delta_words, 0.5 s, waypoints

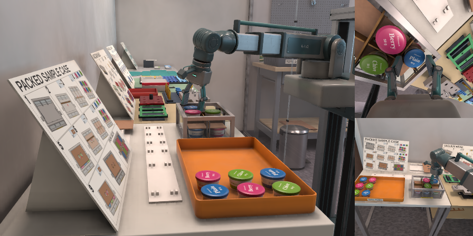R 54 235 1155, -19 97 15, -75 -24 61, 57. Camera 328, 0 24 97, 100 0 0

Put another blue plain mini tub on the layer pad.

R left 4 up 1 away 3 close 9
